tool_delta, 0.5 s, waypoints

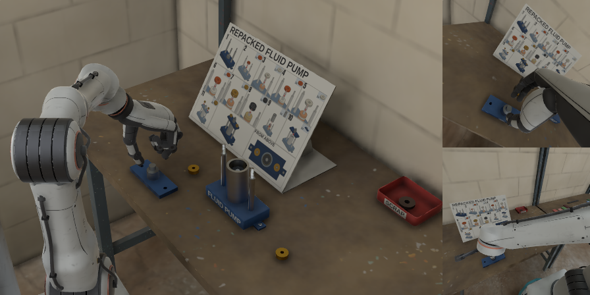R -175 1019 1319, 0 100 0, 82 0 57, 44, tips 22 33 176, 34 99 178, 9 99 178, -14 57 93, -30 55 84. Base. Camera 1104, 0 60 80, 100 0 0

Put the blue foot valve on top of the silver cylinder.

R501500551500500496499t500500500i500500500m500500500r500500500l500500500 B500500500
